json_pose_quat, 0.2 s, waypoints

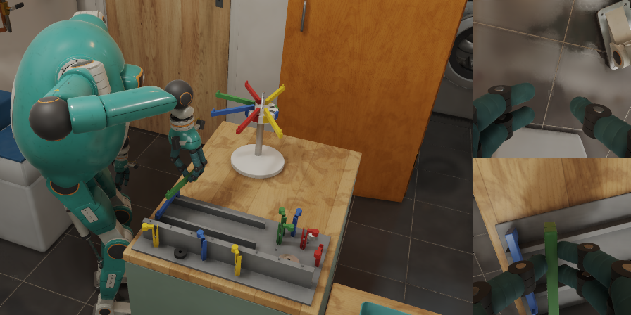R 292 -459 1015, 10 -7 -99, 76 -64 12, 4, tips 0 -11 145, 12 10 146, -12 10 146. L 67 331 372, -7 -6 -100, -36 -93 8, 30, tips 0 24 146, 12 -23 147, -12 -23 147. Base. Camera 174 -1514 1829, 18 79 -58, 98 -19 5
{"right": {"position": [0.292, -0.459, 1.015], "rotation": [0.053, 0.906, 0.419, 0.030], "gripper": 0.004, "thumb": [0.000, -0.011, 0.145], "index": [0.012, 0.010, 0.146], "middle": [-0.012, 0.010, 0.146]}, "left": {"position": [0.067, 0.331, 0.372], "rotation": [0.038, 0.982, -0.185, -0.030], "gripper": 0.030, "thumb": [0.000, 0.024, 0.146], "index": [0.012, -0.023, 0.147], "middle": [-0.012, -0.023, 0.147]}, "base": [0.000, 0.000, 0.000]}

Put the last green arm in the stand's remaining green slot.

{"right": {"position": [0.345, -0.426, 1.109], "rotation": [0.081, 0.987, 0.079, 0.115], "gripper": 0.000, "thumb": [0.000, 0.009, 0.134], "index": [0.012, -0.005, 0.140], "middle": [-0.012, -0.005, 0.140]}}
